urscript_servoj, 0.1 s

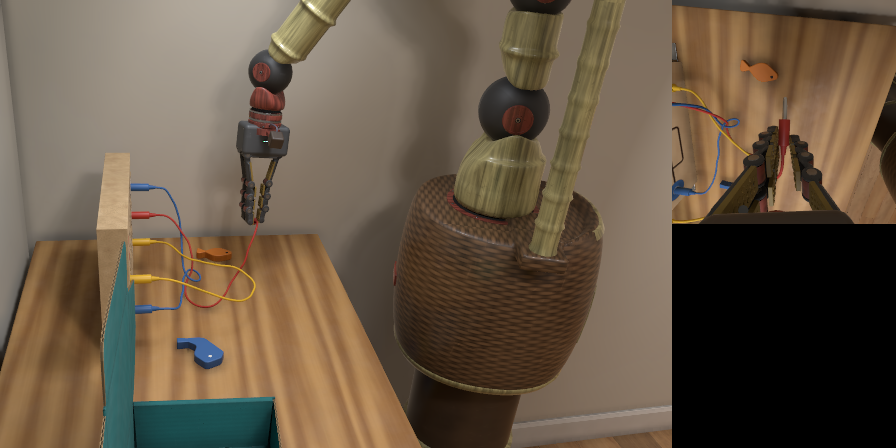R joints 2 0 49 97 18 33 45, 499 34 143, 3 17 -99, -88 -46 -10, 13. Torso joints 273. Camera 302 1241 734, 2 -90 -44, -99 -8 10
servoj([0.0285, 0.0000, 0.8621, 1.7009, 0.3133, 0.5740, 0.7894])
rq_move(230)
set_torso([0.273])

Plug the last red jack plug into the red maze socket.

servoj([0.0430, -0.0225, 0.8900, 1.6674, 0.4925, 0.6419, 0.4934])
rq_move(255)
